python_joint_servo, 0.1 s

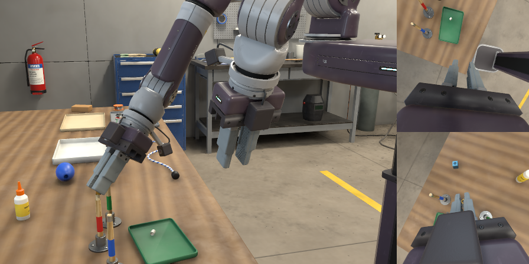R joints 3 47 64 40 124 18 -143, 619 -161 129, 63 22 -74, 34 -94 1, 9. L joints -12 36 24 97 49 26 57, 439 30 222, 0 -34 -94, -100 -1 0, 24. Torso joints 920. Camera 738 537 422, -41 -87 -27, -91 42 0
right.servo_j([0.052, 0.814, 1.118, 0.691, 2.171, 0.317, -2.500])
right.gripper.move(0.009)
left.servo_j([-0.214, 0.631, 0.424, 1.694, 0.858, 0.456, 1.001])
left.gripper.move(0.024)
torso.move(0.920)

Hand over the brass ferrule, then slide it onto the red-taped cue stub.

right.servo_j([0.047, 0.851, 1.034, 0.738, 2.112, 0.293, -2.437])
right.gripper.move(0.000)
left.servo_j([-0.214, 0.635, 0.422, 1.691, 0.854, 0.457, 1.005])
